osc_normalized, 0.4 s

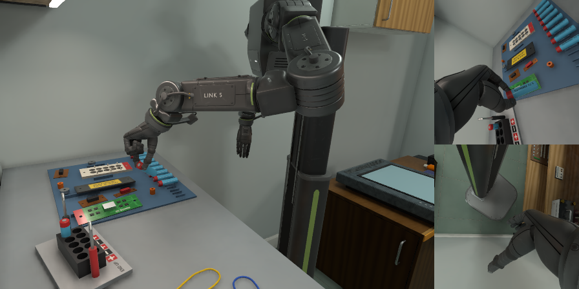R 86 -249 864, -5 -60 -80, 10 79 -60, 81, tips 13 -10 103, 18 89 104, 3 90 105, -11 90 102, -24 88 86. L 444 331 1007, 13 18 -98, -80 59 0, 6, tips 13 -25 104, 13 -51 106, 5 -38 53, -8 -35 48, -18 -35 43. Base. Camera 298 1018 1285, -6 -95 -31, -100 5 3

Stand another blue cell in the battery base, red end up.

[0.000, 0.000, 0.000, 0.000, 0.000, 0.000, -1.00, 0.000, 0.000, 0.000, 0.000, 0.000, 0.000, 0.000, 0.000, 0.000, 0.000, 0.000, 0.000, 0.000, 0.000, 0.000, 0.101, 0.311, 0.171, 0.318, -0.188, 0.242, 1.00, 0.000, 0.000, 0.000, 0.000, 0.000, 0.000, 0.000, 0.000, 0.000, 0.000, 0.000, 0.000, 0.000, 0.000, 0.000, 0.000, 0.000, 0.000]
